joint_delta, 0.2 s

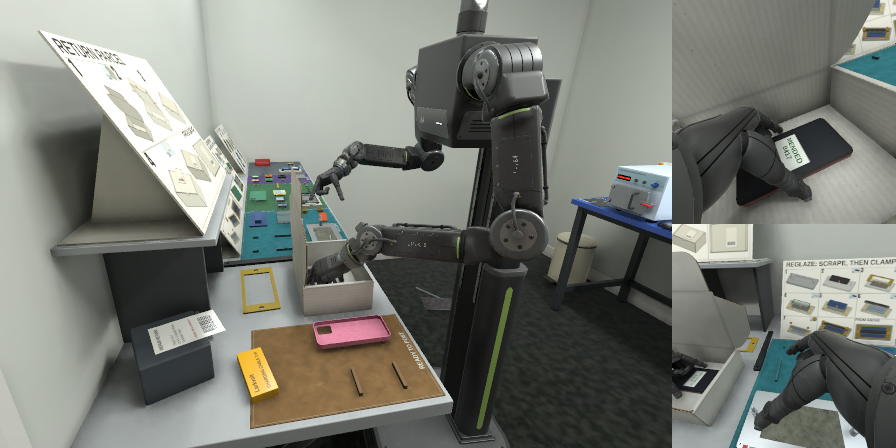R joints -27 29 6 127 53 -50 25, 369 -190 1009, 6 67 -74, 100 -9 0, 61, tips 13 -11 103, 13 89 104, 5 37 63, -8 34 56, -18 33 50. L joints -6 28 -37 102 4 -37 61, 401 83 866, 5 -47 -88, -100 -8 -2, 54, tips 12 7 104, 13 -85 105, 5 -36 62, -8 -33 54, -19 -34 49. Torso joints 908. Base. Camera 484 883 1326, -13 -93 -35, -99 13 2

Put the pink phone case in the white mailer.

R500500500500500500500501t500500500i501500500m500500500r500500500l500500500 L498512505536508472501501t500499500i500500500m500500500r500500500l501500500 B500500500
